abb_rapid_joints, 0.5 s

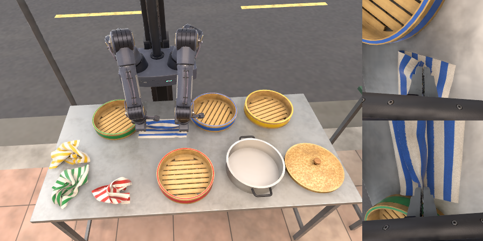R joints -25 67 -26 86 13 57 98, 429 -93 784, -40 3 -91, 91 -7 -40, 3. L joints -19 67 -21 80 2 62 94, 454 123 787, -41 3 -91, 91 -7 -41, 2. Torso joints 531. Base. Camera 1286 64 1796, -65 4 -76, 8 100 -2
T_ROB_R: MoveAbsJ [-25.0,67.4,-25.6,86.0,12.7,57.3,97.9], vmax, fine, tool0;
T_ROB_R: g_MoveTo 2.6;
T_ROB_L: MoveAbsJ [-19.2,67.3,-21.2,80.1,2.2,61.6,94.1], vmax, fine, tool0;
T_ROB_L: g_MoveTo 1.5;
Set_torso [530.7];
Set_base [0.0,0.0,0.0];

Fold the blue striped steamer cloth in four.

T_ROB_R: MoveAbsJ [-22.4,71.9,-25.2,79.9,12.8,59.0,97.3], vmax, fine, tool0;
T_ROB_R: g_MoveTo 3.8;
T_ROB_L: MoveAbsJ [-16.7,73.1,-20.7,72.0,2.6,64.4,93.6], vmax, fine, tool0;
T_ROB_L: g_MoveTo 2.3;
Set_base [-0.1,0.2,0.0];
